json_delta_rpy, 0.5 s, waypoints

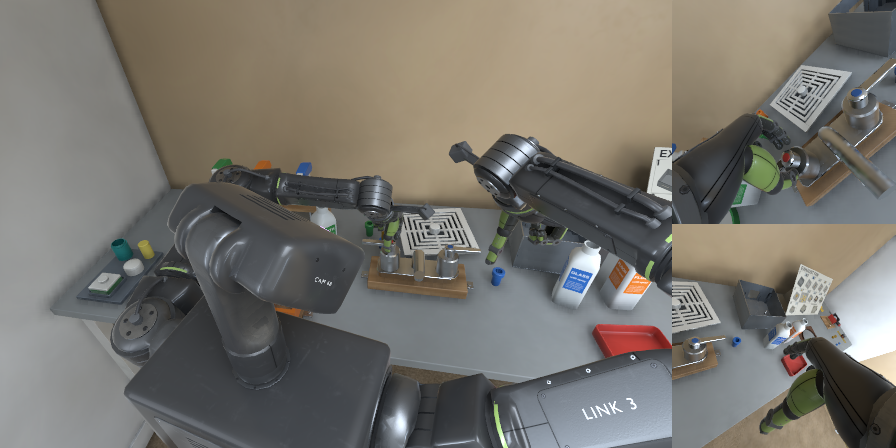R 381 -294 289, 0 0 -100, 75 -66 0, 96, tips 15 -12 123, 23 106 124, 6 106 125, -9 40 67, -21 39 60. L 511 -43 129, 0 0 -100, -100 0 0, 39, tips 15 -20 124, 24 -73 125, 6 -74 125, -10 -40 66, -21 -39 60. Base. Camera -156 -188 716, 72 32 -61, 36 -93 -5

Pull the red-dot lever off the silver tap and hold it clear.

{"right": {"position": {"x": 0.0, "y": -0.1, "z": 0.0}, "rotation": {"roll": 0.0, "pitch": -0.1, "yaw": 0.0}, "thumb": {"thumb_x": -0.2, "thumb_y": 0.3, "thumb_z": 0.1}, "index": {"index_x": -0.1, "index_y": 0.1, "index_z": -0.1}, "middle": {"middle_x": 0.1, "middle_y": 0.0, "middle_z": 0.0}, "little": {"little_x": 0.2, "little_y": -0.1, "little_z": -0.1}}, "left": {"position": {"x": -0.4, "y": -0.5, "z": -5.1}, "grip": 0.22, "thumb": {"thumb_x": 0.1, "thumb_y": -8.2, "thumb_z": 0.0}, "index": {"index_x": 0.0, "index_y": 10.2, "index_z": 0.0}, "middle": {"middle_x": 0.0, "middle_y": 10.2, "middle_z": 0.0}, "ring": {"ring_x": -0.1, "ring_y": 0.6, "ring_z": -0.6}, "little": {"little_x": -0.4, "little_y": -0.7, "little_z": -0.5}}, "base": {"forward": -0.1, "left": -0.1, "turn_left": 0.0}}
